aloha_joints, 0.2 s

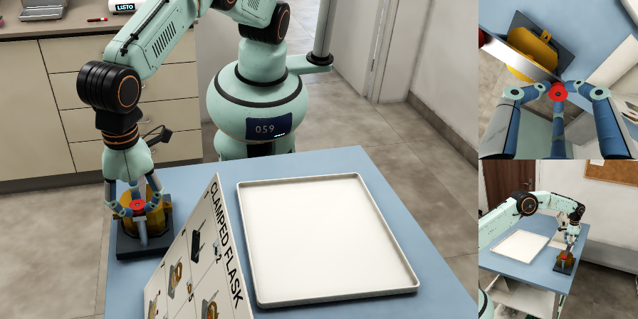R joints 37 49 54 5 72 -43, 511 -389 135, -2 2 -100, 100 8 -2, 25, tips 0 -21 147, 18 9 146, -17 10 146. Torso joints 287. Base. Camera 1155 -324 693, -79 17 -59, 21 98 -1
[0.649, 0.862, 0.951, 0.086, 1.258, -0.749, 0.18, 0.000, -0.021, 0.147, 0.018, 0.009, 0.146, -0.017, 0.010, 0.146, 0.287, 0.000, 0.000, 0.000]

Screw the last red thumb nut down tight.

[0.654, 0.859, 0.958, 0.100, 1.248, -0.244, 0.07, 0.000, -0.008, 0.141, 0.003, 0.002, 0.139, -0.003, 0.001, 0.139, 0.287, 0.000, 0.000, 0.000]
